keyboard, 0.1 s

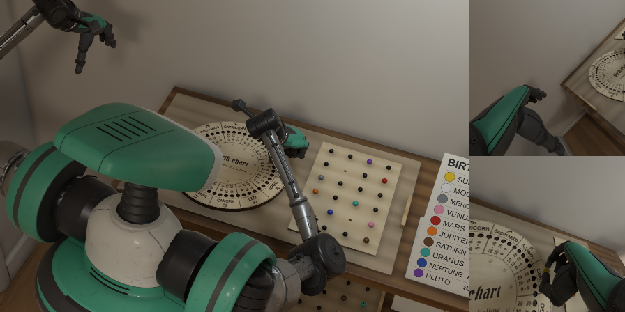R 191 1368 1314, -1 100 -1, 74 1 68, 2, tips 18 34 106, 19 57 108, 6 44 66, -10 41 59, -22 41 54. L -262 1128 1394, -1 100 0, -53 0 -85, 96, tips 15 12 123, 21 -106 124, 4 -106 125, -13 -107 122, -28 -104 102. Base. Camera 1414, 4 72 69, 100 -5 0

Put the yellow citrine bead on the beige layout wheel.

R> a6 f1 w12 x2
